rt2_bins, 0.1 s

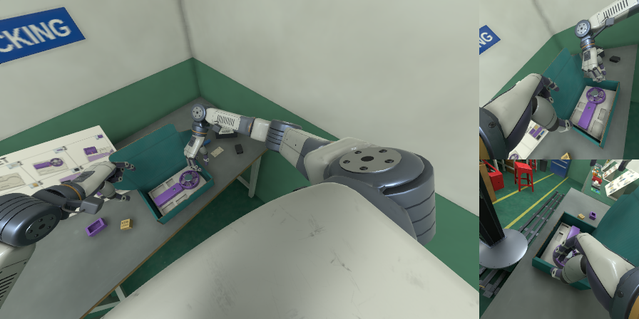R 508 -139 901, -30 -5 -95, -17 99 0, 20, tips 15 29 124, 24 64 126, 7 65 126, -10 40 66, -22 39 59. L 480 94 1067, 10 -24 -96, -81 54 -22, 51, tips 15 -2 124, 16 -92 126, 6 -44 74, -10 -40 66, -21 -39 59. Base. Camera 107 -42 1518, 45 -33 -83, -60 -80 0

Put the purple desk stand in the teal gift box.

0 128 128 128 128 128 128 202 128 128 128 128 128 128 128 128 128 128 128 128 128 128 128 128 139 129 132 121 117 119 128 128 128 128 128 128 128 128 128 128 128 128 128 128 128 128 128 128
